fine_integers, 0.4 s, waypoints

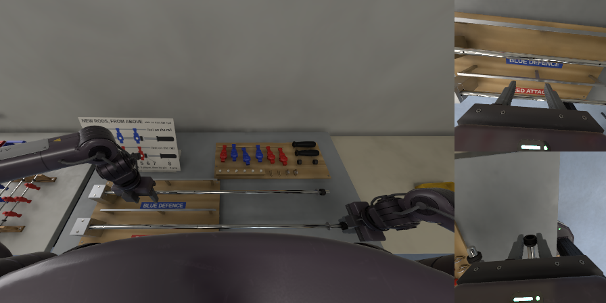R 217 -434 82, 0 0 -100, -100 0 0, 26. L 298 297 139, -13 0 -99, 0 -100 0, 60. Base. Head 0 56. Camera 124 0 712, 56 0 -83, 0 -100 0
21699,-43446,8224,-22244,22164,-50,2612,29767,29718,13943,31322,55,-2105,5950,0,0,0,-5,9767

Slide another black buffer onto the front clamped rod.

21685,-41084,8175,-22249,22155,-43,1660,29734,29692,13959,31313,53,-2108,5950,0,0,1,6,9754
